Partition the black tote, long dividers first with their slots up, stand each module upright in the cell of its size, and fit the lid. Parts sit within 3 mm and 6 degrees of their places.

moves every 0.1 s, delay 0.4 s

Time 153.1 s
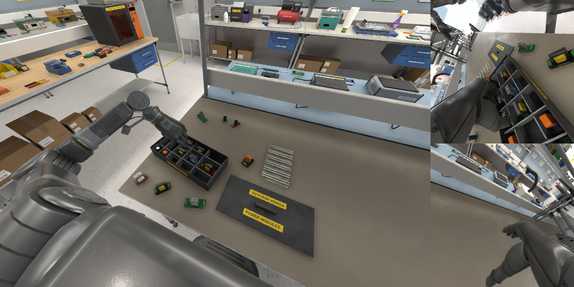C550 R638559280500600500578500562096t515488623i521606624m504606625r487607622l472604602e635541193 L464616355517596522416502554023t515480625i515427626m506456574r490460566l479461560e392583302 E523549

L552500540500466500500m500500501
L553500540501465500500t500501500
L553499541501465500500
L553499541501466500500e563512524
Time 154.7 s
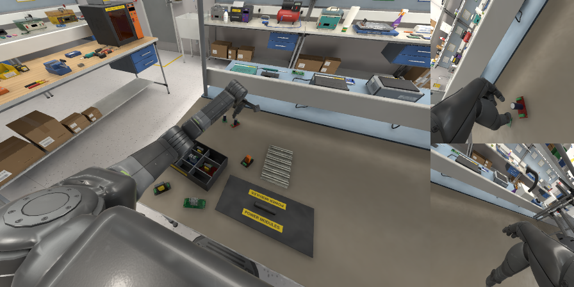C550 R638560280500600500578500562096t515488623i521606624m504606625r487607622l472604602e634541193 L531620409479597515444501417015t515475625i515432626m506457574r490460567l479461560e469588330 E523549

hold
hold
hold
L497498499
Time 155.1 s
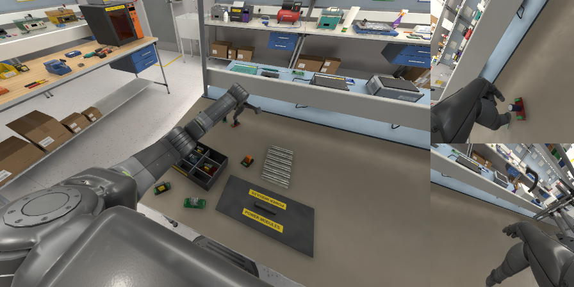C550 R638560280500600500578500562096t515488623i521606624m504606625r487607622l472604602e634541193 L531623409479597515445501416015t515475625i515432626m506457574r490460567l479461560e471588330 E523549

hold
hold
hold
L499504499
L498509499
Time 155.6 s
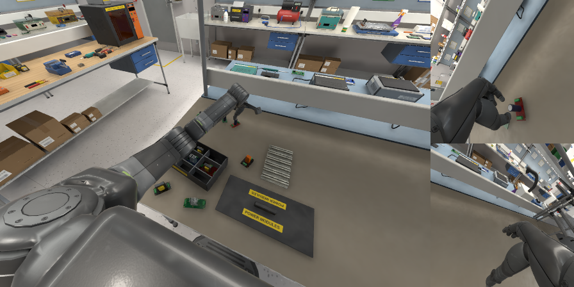C550 R638560280500600500578500562096t515488623i521606624m504606625r487607622l472604602e634541193 L531623409479597515445501416015t515475625i515432626m506457574r490460567l479461560e470589330 E523549

L498513499
L498512499t500496500i500503500
L499509499t500493500i500505500
L499506499i500506500
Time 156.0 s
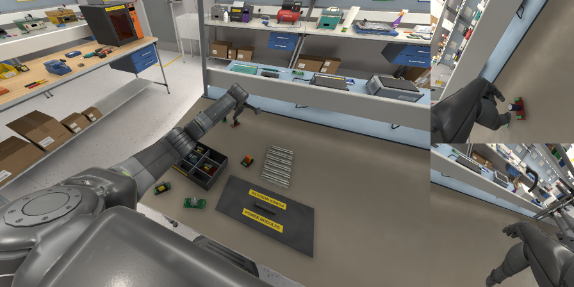C550 R638560280500600500578500562096t515488623i521606624m504606625r487607622l472604602e634541193 L531624409479597515445501416015t515475625i515432626m506457574r490460567l479461560e470589329 E523549

Lt500494500i500506500
Lt500494500i500506500
L499499500t500497499i500503499r500500499
Lt501492497i502508497m500500498r500500498l500500499
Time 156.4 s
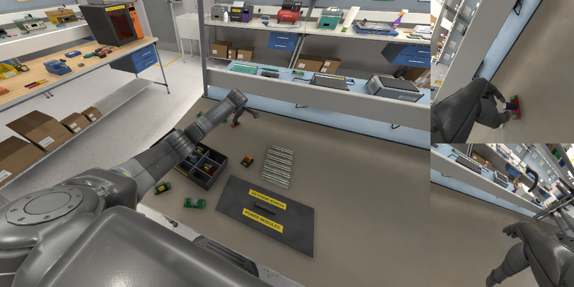C550 R638560280500600500578500562096t515488623i521606624m504606625r487607622l472604602e634541193 L531628409479597515445501416009t515470625i516436626m506456574r490460567l479461560e470591328 E523549

Lt501487495i502513495m500500497r500500497l500500497
L499494500t501485495i502515495m500500497r500500497
L499484499m500500497r500500497l501500497
L498470499m500500497r500500497
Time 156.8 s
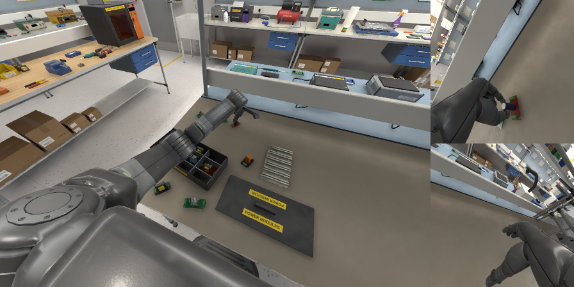C550 R638560280500600500578500562096t515488623i521606624m504606625r487607622l472604602e634541193 L531629409479597515445501416005t515468625i515438626m506456574r490460566l479461560e470591328 E523549

L497457498m500500497r500500497l500500498
L485457493500498500500t502485495m500500497r500500497l500500498
L467467485500496500500
L448483477499494500500m500500497r500499497l500499498
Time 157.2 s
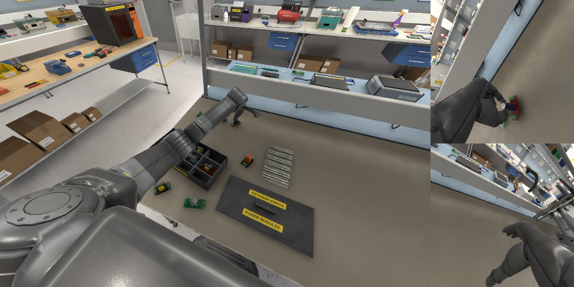C550 R638560280500600500578500562096t515488623i521606624m504606625r487607622l472604602e634541193 L531625409479597515445501416004t515467624i515440625m506456571r490460562l479461556e470590329 E523549

L438493473499493500500e446520492
L434499471499492500500m500500497l500499498
L433500470499492501500
L433500469499491501500m500499498r499499499l500499499
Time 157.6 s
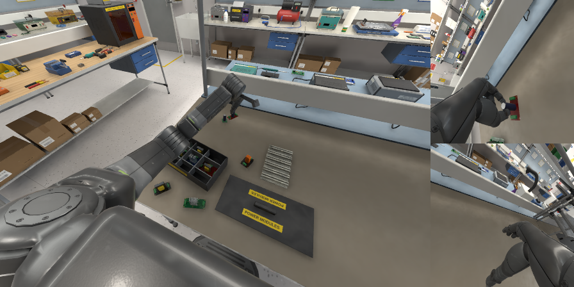C550 R638560280500600500578500562096t515488623i521606624m504606625r487607622l472604602e634541193 L523611405478596515448502414003t515466624i515439625m507456567r490460559l479461554e464589331 E523549

L433500469499491501500
L434500470499492500500
L434500471499492500500r500498499
L433501471499492500500
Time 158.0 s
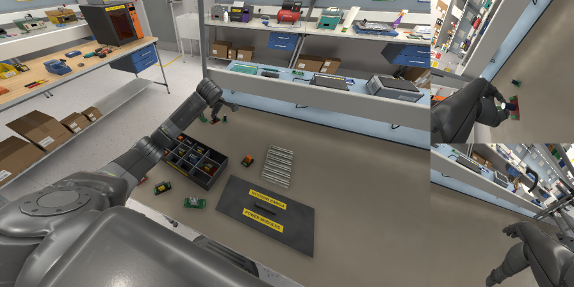C550 R638559280500600500578500562096t515488623i521606624m504606625r487607622l472604602e634541193 L498610394477596513457502410004t515466624i515439625m507456564r490459557l478459551e443597326 E523549

R499499500 L433501471499492500500
L437500472499492501500
L442500474499493501500
L455502479499494501500
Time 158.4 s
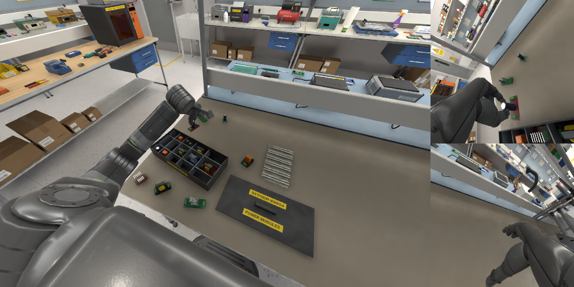C550 R638560280500600500578500562096t515488623i521606624m504606625r487607622l472604602e634541193 L472610382476597510468502405004t515466624i515439625m507455563r490458556l478459551e421599316 E523549

L471505487
L486506494500498500500
hold
hold
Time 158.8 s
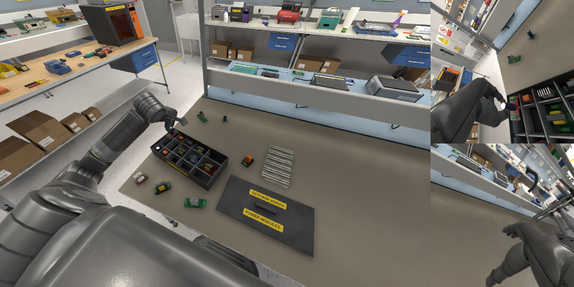C550 R638559280500600500578500562096t515488623i521606624m504606625r487607622l472604602e635541193 L449610371475597507477502403004t515466624i515439625m507455563r490457556l478459551e400596301 E523549

L500500501499500501500
hold
hold
L500499500
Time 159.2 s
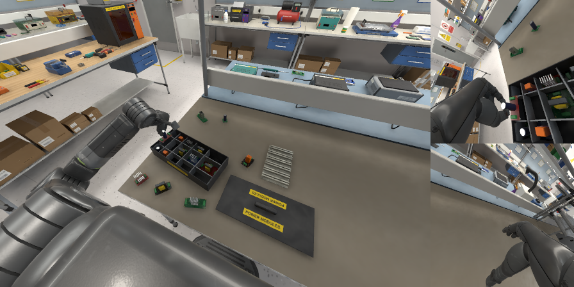C550 R638559280500600500578500562096t515488623i521606624m504606625r487607622l472604602e635541193 L443612368475597507479502402004t515466624i515439625m507455563r490457556l478459551e394594294 E523549

hold
L501500501
hold
L501500501
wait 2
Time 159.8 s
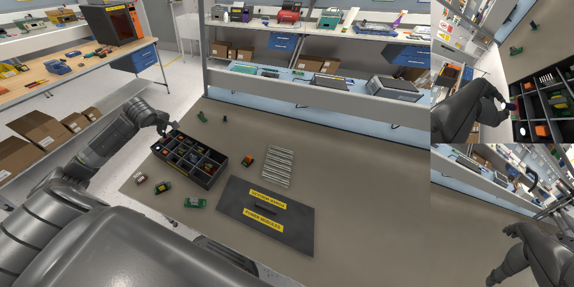C550 R638559280500600500578500562096t515488623i521606624m504606625r487607622l472604602e635541193 L443612368474596506479501402004t515466624i515439625m507455563r490457556l478459551e394594295 E523549

L500508501501498499500
L500516502502497498500
L499519501
L499517501501499500500
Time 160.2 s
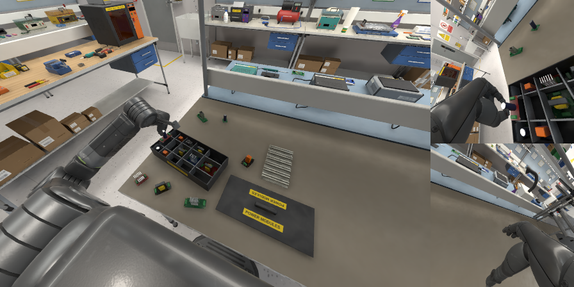C550 R638559280500600500578500562096t515488623i521606624m504606625r487607622l472604602e635541193 L443612368474596506480501402004t515466624i515439625m507455563r490457556l478459551e395594295 E523549

L500517500
L500519500
L500518500
L500517500t502489497i502511497e499503494
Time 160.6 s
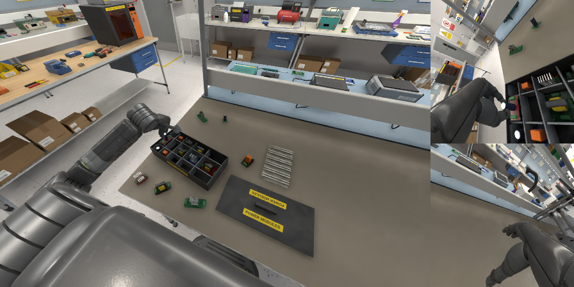C550 R638559280500600500578500562096t515488623i521606624m504606625r487607622l472604602e635541193 L443617369476597507482503402004t515466624i515439625m507455563r490457556l478459551e395597292 E523549

L501513500t501496499i501504499
L500509501t500501500i500499500
Lt500501500
Lt500502500i500499500
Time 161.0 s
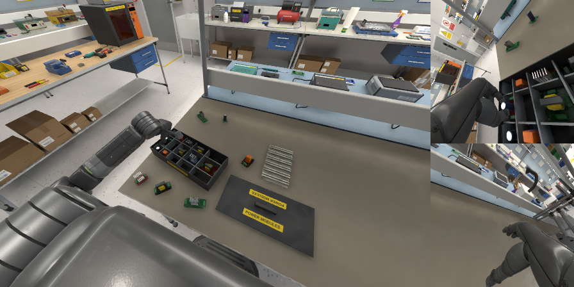C550 R638559280500600500578500562096t515488623i521606624m504606625r487607622l472604602e635541193 L443625369475597508482503402004t515466624i515439625m507455563r490457556l478459551e396599289 E523549

Lt500502500i500498500
Lt500504500i500496500
Lm500500501
Li499498500m500499503r500501502l501502503
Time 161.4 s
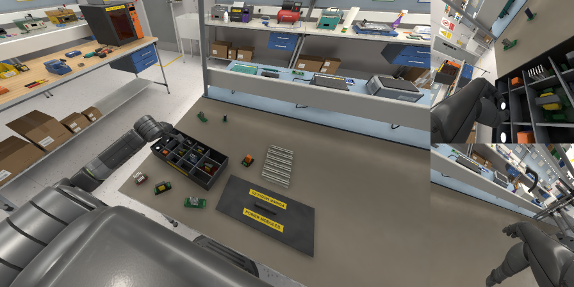C550 R638559280500600500578500562096t515488623i521606624m504606625r487607622l472604602e635541193 L443628369475597508482503402007t515469624i515437626m507455563r490457556l478459551e395599288 E523549

Lm500501506r500502506l501502506
Lm500503506r500501504
Lm500501506r500503504l500500502
Lm499500505r500502503l500500502
L501495500m500500502r500501503
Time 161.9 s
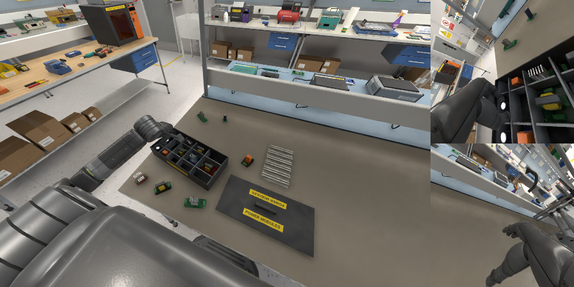C550 R638559280500600500578500562096t515488623i521606624m504606625r487607622l472604602e635541193 L443628369475597508482503402013t515472624i515433626m507455564r490457556l478459552e395599288 E523549

L501488501i500501500m500500502
L502478503500499500500t500506500i500495500r500500502l500500502
L504472507500497499500t500507500i500494500r500500502
L513475521501492497500r500499501
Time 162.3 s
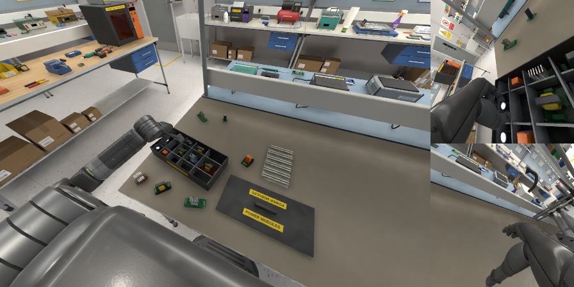C550 R638559280500600500578500562096t515488623i521606624m504606625r487607622l472604602e635541193 L443628369475597508482503402012t515472624i515433626m506457572r490461563l479461557e395599288 E523549

L525486539501485495500r500499501
L535496553501479493500
R501500502499500500500 L540499559501477492500
L541499559502477492500
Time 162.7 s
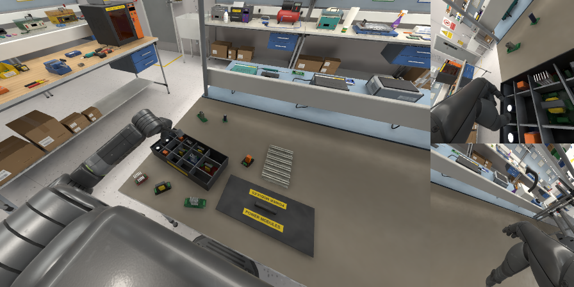C550 R638559280500600500578500562096t515488623i521606624m504606625r487607622l472604602e635541193 L444621370476597507484503401019t515477624i515429626m507457574r490461565l478461559e396598292 E523549

L540499559502477492500
L539499557502477493500
R499499499 L538500556502477493500
L535502552502479493500
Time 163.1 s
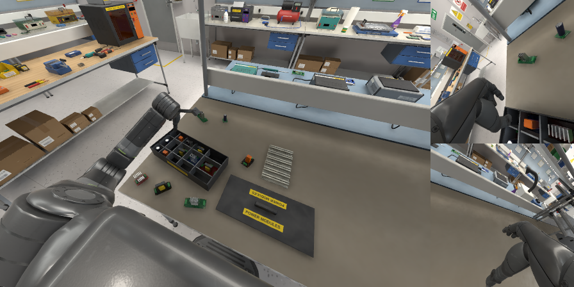C550 R638559280500600500578500562096t515488623i521606624m504606625r487607622l472604602e635541193 L456617388483598503509505401022t515479624i515427626m507457574r490460566l478461560e416602310 E523549

L529506545502482494500
L521510532502487496500
L511514516502492498500
L502513505
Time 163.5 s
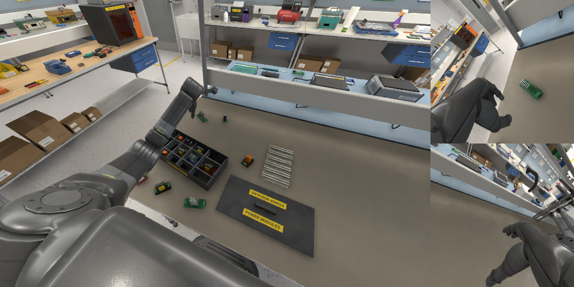C550 R638559280500600500578500562096t515488623i521606624m504606625r487607622l472604602e634541193 L472617410493600500540503408022t515479624i515427626m507457574r490460566l478461560e444597326 E523549

L498508501
L498503500
hold
hold
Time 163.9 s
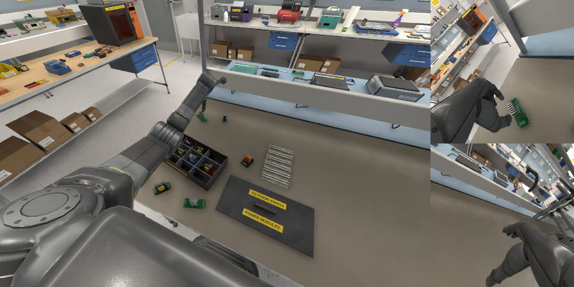C550 R638560280500600500578500562096t515488623i521606624m504606625r487607622l472604602e634541193 L481620424498600501557501418022t515479624i515427626m507457574r490460566l478461560e461586333 E523549

hold
hold
L498499499
hold
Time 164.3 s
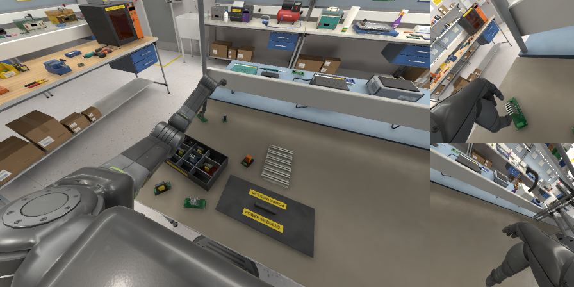C550 R638559280500600500578500562096t515488623i521606624m504606625r487607622l472604602e634541193 L481622424498600501558502418022t515479624i515427626m507457574r490460566l478461560e462586332 E523549

L498499499
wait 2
L498505499
L498510499500500499500
L498513499
L499511500t500496500i500505500
L499509499t500494500i500507500
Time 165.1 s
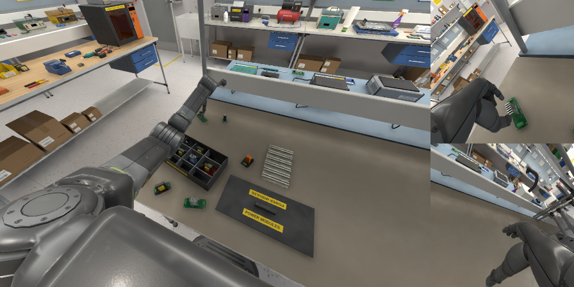C550 R638560280500600500578500562096t515488623i521606624m504606625r487607622l472604602e634541193 L481622424498600501558502418022t515479624i515427626m507457574r490460566l478461560e461586332 E523549

L499506499i500507500
Lt500495500i500507500
Lt501500500i500503499
Lt501495499i501508498r500500499l501500499
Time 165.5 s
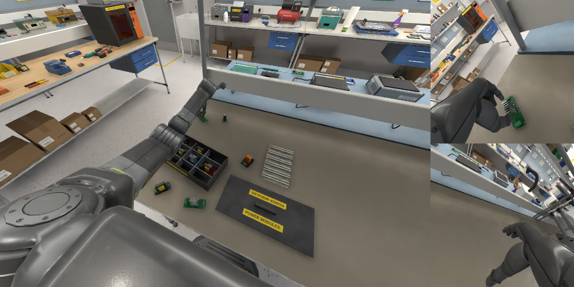C550 R638559280500600500578500562096t515488623i521606624m504606625r487607622l472604602e634541193 L481627424499600501558502418021t515478624i515428626m507457574r490460566l478461560e461588332 E523549

Lt501489497i502512496m500500497r500500497l501500497
Lt501484496i503515496
L499495500m500500497r500500497l501500497
L499485500m500500497r500500497
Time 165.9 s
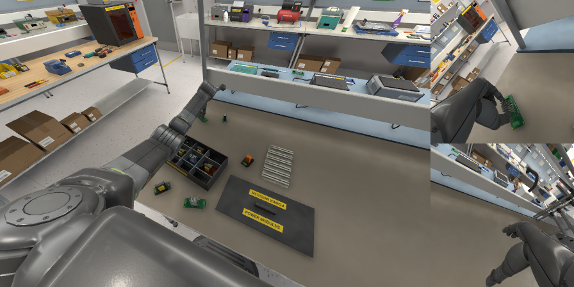C550 R638559280500600500578500562096t515488623i521606624m504606625r487607622l472604602e634541193 L481628424499600501558502418014t515474625i515434626m507457574r490460566l478461560e461588331 E523549

L499471499i501515495m500500497r500500497l500500498
L499460497500501499500m500500497r500500497l500500498
L501458492500508499500e487496503
L503466483500517500500m500500497r500499497l500499498
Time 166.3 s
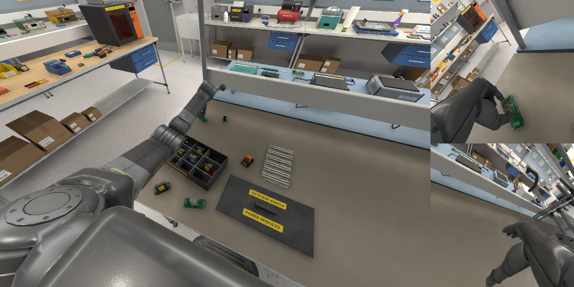C550 R638560280500600500578500562096t515488623i521606624m504606625r487607622l472604602e634541193 L481628424499600501558502418012t515474624i516436626m507456571r490460563l479461557e461588331 E523549

L504481474500526500500
L506492467500532500500m500500497l500499498
L507497464499536500500i502514496r499499499
L508499464499537500500
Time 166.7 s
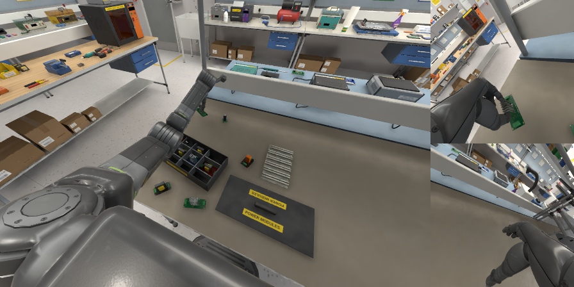C550 R638560280500600500578500562096t515488623i521606624m504606625r487607622l472604602e634541193 L482615423500600502555501416012t515474624i515436625m507456567r490460560l479461554e459586333 E523549

L508500464499537499500m500499499r500499499l500499499
L508500464500536499500
L508500464500536499500
L508500464499537500500r499499499
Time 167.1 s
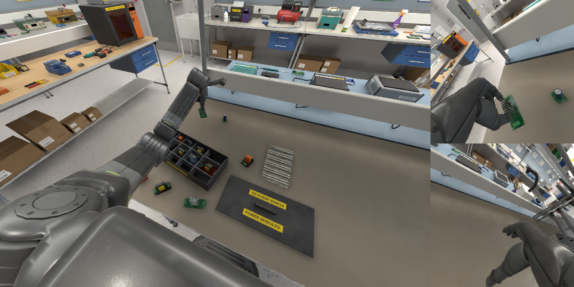C550 R638560280500600500578500562096t515488623i521606624m504606625r487607622l472604602e634541193 L485610411500600502517502402012t515474624i515436626m507456564r490459557l479459552e447595327 E523549

L508500464499537500500
L508499465499536499500
L508500464499536499500
L508499464499537499500
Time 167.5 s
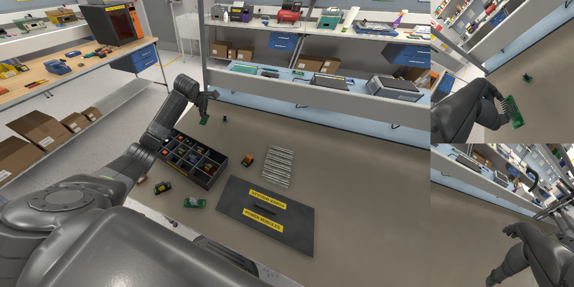C550 R638560280500600500578500562096t515488623i521606624m504606625r487607622l472604602e634541193 L488610397501600502468502405013t515474624i515436626m507455563r490458556l478458551e436600321 E523549

L508500464499537499500
L509499465499537499500
L509500465499537500500
L509499465499536500500
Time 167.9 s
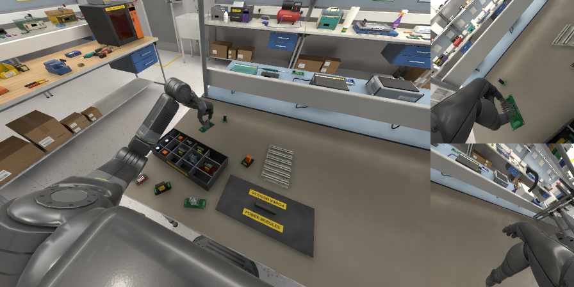C550 R638560280500600500578500562096t515488623i521606624m504606625r487607622l472604602e634541193 L492610383501600501427501432013t515474624i515436626m507455563r489458556l478458551e428601318 E523549

L509500465499536499500
L509500464499537499500
L509500465499537500500
L509499465499536500500e505491510
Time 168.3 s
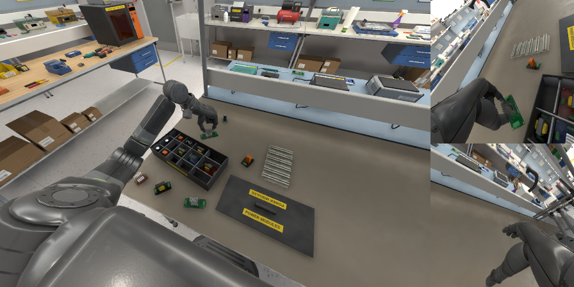C550 R638560280500600500578500562096t515488623i521606624m504606625r487607622l472604602e635541193 L495610369501600500403501476013t515474624i515436626m507455563r489458556l478458551e425600317 E523549

L508501470499531500500e501488510
L505505478499522500500e496488508
L502506488499513500500e496492504
hold
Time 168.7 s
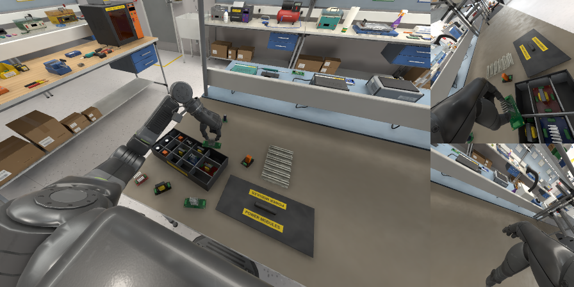C550 R638560280500600500578500562096t515488623i521606624m504606625r487607622l472604602e634541193 L499610355501600500403501525013t515474624i515436626m507455563r489458556l478458551e427599319 E523549

hold
hold
hold
hold
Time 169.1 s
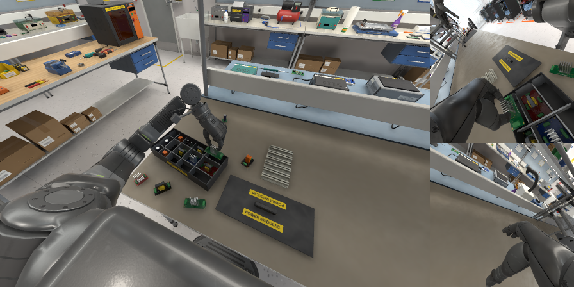C550 R638560280500600500578500562096t515488623i521606624m504606625r487607622l472604602e634541193 L502612345500600499417501555013t515474624i515436626m507455563r489458556l478458551e426595322 E523549

hold
hold
L500500501
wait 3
L500502499500500499500
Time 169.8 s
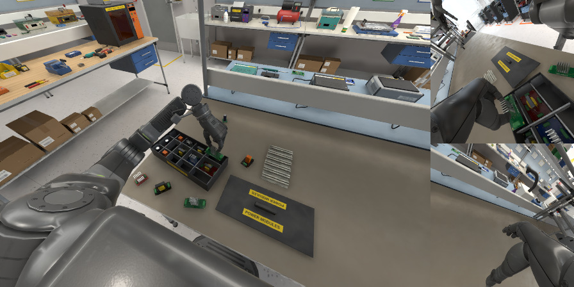C550 R638560280500600500578500562096t515488623i521606624m504606625r487607622l472604602e634541193 L502612345500600499417501556013t515474624i515436626m507455563r489458556l478458551e426595322 E523549

L500505498
L500509499
L500511500
L500512501
L500513502
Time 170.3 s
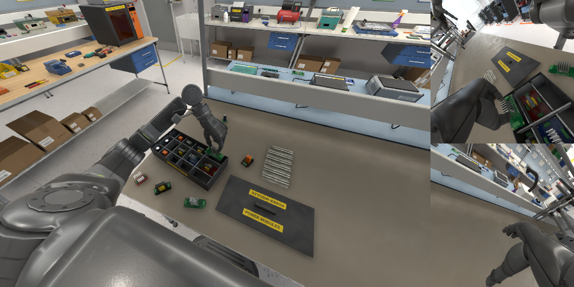C550 R638560280500600500578500562096t515488623i521606624m504606625r487607622l472604602e634541193 L502613345501600499417501556013t515474624i515436626m507455563r489458556l478458551e427595322 E523549

L500516501
L500518500
L499518499
L499516500t501488497i502511497
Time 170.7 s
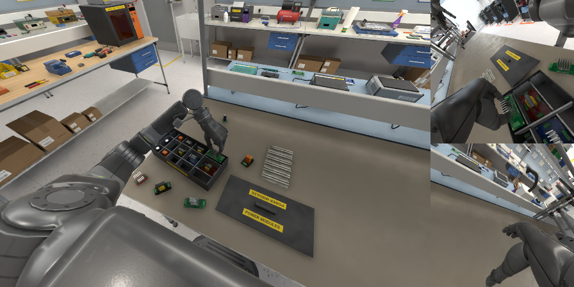C550 R638560280500600500578500562096t515488623i521606624m504606625r487607622l472604602e634541193 L502617345501600498417502556013t515474624i515436626m507455563r489458556l478458551e426597321 E523549

L499513499t500496499i500504499
L500508500t500501500i500499500
L500503500t500501500i500499500
L499501500t500502500i500498500
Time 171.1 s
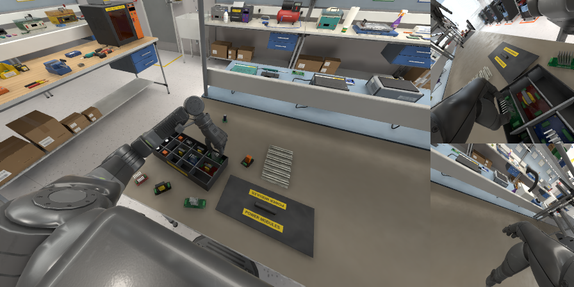C550 R638560280500600500578500562096t515488623i521606624m504606625r487607622l472604602e634541193 L503624345501600498417502556013t515474624i515436626m507455563r489458556l478458551e426599319 E523549

Lt500502500i500498500
Lt500505500i500493500m500500502r500501501l500501501
Lt500504500m500501505r501503503
Lt500501500i500496500m500500506r500502506l501502505
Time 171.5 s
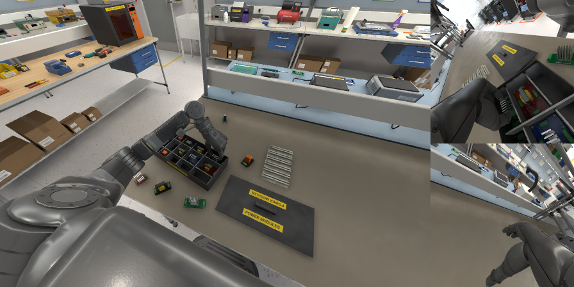C550 R638560280500600500578500562096t515488623i521606624m504606625r487607622l472604602e634541193 L503628345501600499417502556015t515475625i515434626m507455563r489458556l478458551e426600318 E523549

L499498500m499500506l501501503
L499492500m499500505r500500503l501502503
L500484501t500495500i500505500m500501505r500500505l500501505
L500475503500498500500t500496499i500506499m500500503
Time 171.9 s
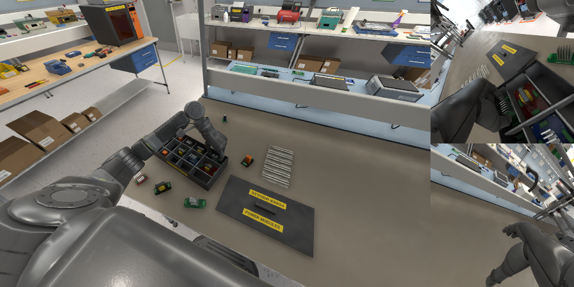C550 R638560280500600500578500562096t515488623i521606624m504606625r487607622l472604602e634541193 L503628345501600499417502556022t515480624i515428626m507456566r490459557l478459552e426600318 E523549

L502472510501494500500t501491499i501510498m500500499r500499501l500499501
L505479529503484500500t500499500i500503500m500500501r500500501l501499501
L508490547505475500500t500496499i500505499m500500499r500500499l501500500
L510497559507469500500t499502501i499497501m500500501r500500501l500500501
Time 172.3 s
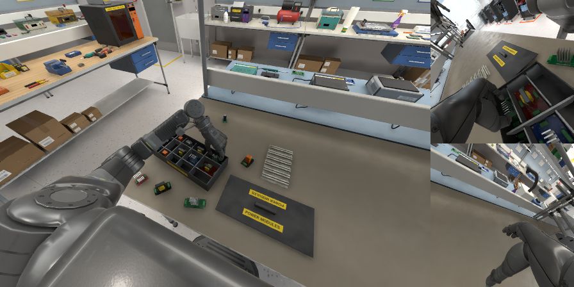C550 R638560280500600500578500562096t515488623i521606624m504606625r487607622l472604602e634541193 L502625345501600499417502556020t515478625i515428626m506456573r490460563l479461557e426599318 E523549

L511499563508466501500
L512500563508466501500
L512500562508466500500t500501500
L512500563509466500500
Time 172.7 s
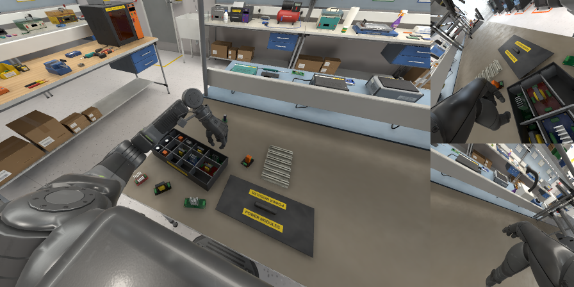C550 R638560280500600500578500562096t515488623i521606624m504606625r487607622l472604602e634541193 L504617355501600502408500539011t515472624i515435625m506457574r490460565l479461559e428596322 E523549

L512500562509466501500
L513499564509465501500
L512500562508467500500
L511502554508471500500
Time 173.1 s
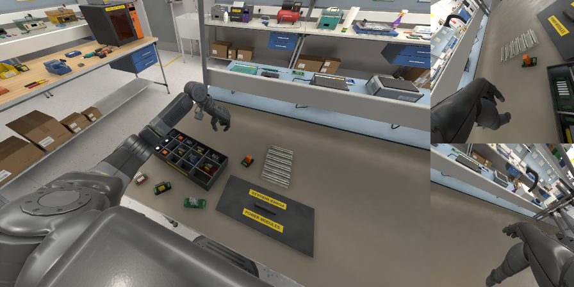C550 R638560280500600500578500562096t515488623i521606624m504606625r487607622l472604602e634541193 L509617380496599511400497494014t515474625i515433626m506457574r490460566l478461560e435594326 E523549

L508506543507476501500
L505509526505485501500
L501511512503493500500
L499508503
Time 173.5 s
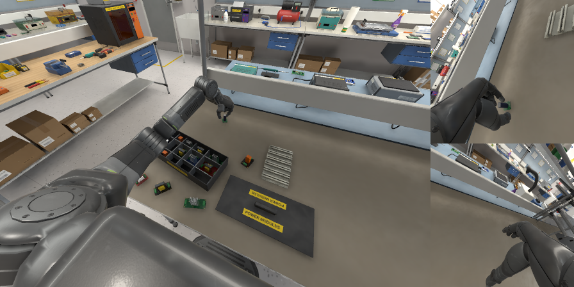C550 R638560280500600500578500562096t515488623i521606624m504606625r487607622l472604602e634541193 L514617405489598517413499450015t515474625i515432626m506457574r490460566l478461560e448589331 E523549

hold
hold
hold
L499504500
